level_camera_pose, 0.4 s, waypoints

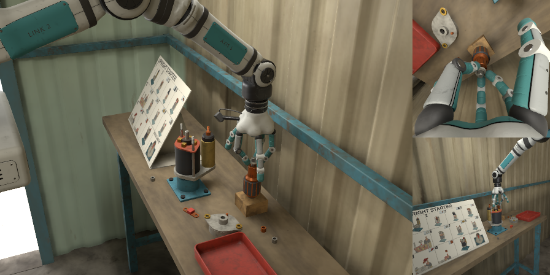R 130 594 1036, 0 100 0, 92 0 40, 18, tips 0 -17 146, 93 -30 143, 9 14 146, -10 14 146, -93 -30 143. Camera 757, 0 45 89, 100 0 0
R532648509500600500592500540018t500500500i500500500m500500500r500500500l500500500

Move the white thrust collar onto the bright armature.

R532650509500600500592500540021t500499500m501501500r499501500
